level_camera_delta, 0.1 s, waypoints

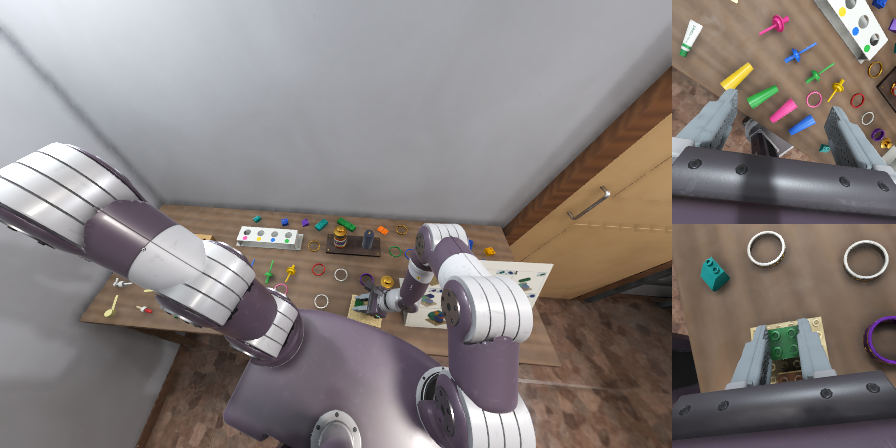R 85 853 260, -62 77 17, 26 0 97, 30. L -427 584 290, 8 96 28, 88 -20 43, 94. Base. Camera 908, 0 80 60, 100 0 0

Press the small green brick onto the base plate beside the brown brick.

R500517501501502500470 L501500500500500500500 B500500500
